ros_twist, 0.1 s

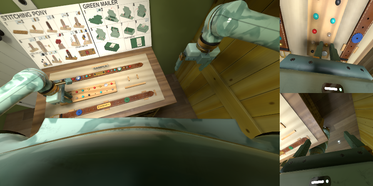R 409 -240 1028, -1 0 -100, 0 -100 0, 110. L 296 413 884, -1 0 -100, -96 -28 1, 22. Base. Camera 109 0 1398, 40 0 -91, 0 -100 0

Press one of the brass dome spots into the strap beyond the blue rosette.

right_twist: {linear: {x: 0.000, y: 0.000, z: 0.000}, angular: {x: 0.00, y: 0.00, z: 0.00}}
right_gripper: {position: 0.110}
left_twist: {linear: {x: 0.000, y: 0.000, z: 0.000}, angular: {x: 0.00, y: 0.00, z: 0.00}}
left_gripper: {position: 0.000}
cmd_vel: {linear: {x: 0.000, y: 0.000}, angular: {z: 0.00}}
